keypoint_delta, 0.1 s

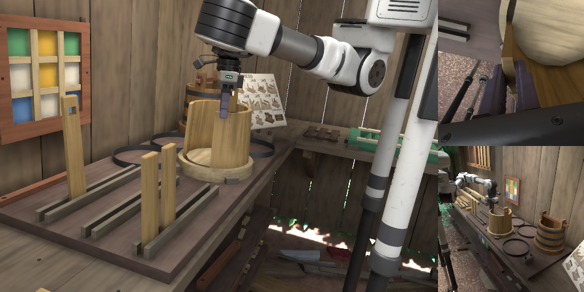R 32 205 1004, 0 100 -6, -6 6 100, 13. Base. Camera 430, 3 29 96, 100 -10 0

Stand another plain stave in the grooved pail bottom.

R500500500501498480499501520 B500500500
